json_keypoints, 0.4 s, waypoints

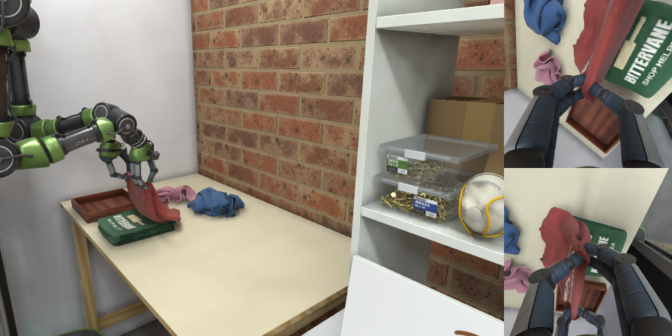R 409 -120 187, 0 0 -100, -87 -50 0, 0, tips 0 -13 144, 12 3 146, -12 2 146. L 377 27 187, 46 10 -89, -78 -43 -45, 1, tips 0 10 144, 12 -10 146, -12 -7 146. Base. Camera 179 -1372 587, 44 86 -27, 89 -46 0
{"right": {"points": [409.1, -119.3, 307.0, 418.0, -114.6, 187.0, 400.6, -124.5, 187.0], "thumb": [0.0, -13.0, 143.6], "index": [11.5, 2.7, 146.1], "middle": [-11.5, 2.4, 146.3]}, "left": {"points": [322.5, 15.4, 293.4, 368.9, 22.5, 182.5, 385.4, 31.5, 191.9], "thumb": [0.0, 9.6, 144.0], "index": [11.5, -9.6, 146.0], "middle": [-11.5, -7.3, 145.7]}, "base": [0.0, 0.0, 0.000]}

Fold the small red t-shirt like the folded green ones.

{"right": {"points": [404.9, -119.9, 302.9, 413.7, -115.2, 182.9, 396.4, -125.1, 182.9], "thumb": [0.0, 15.6, 126.7], "index": [11.5, -21.1, 131.7], "middle": [-11.5, -21.8, 131.2]}, "left": {"points": [319.1, 15.1, 289.4, 365.1, 22.1, 178.3, 380.8, 30.6, 187.1], "thumb": [0.0, -19.8, 125.7], "index": [11.5, 13.1, 134.3], "middle": [-11.5, 16.2, 132.9]}, "base": [0.0, 0.1, 0.000]}
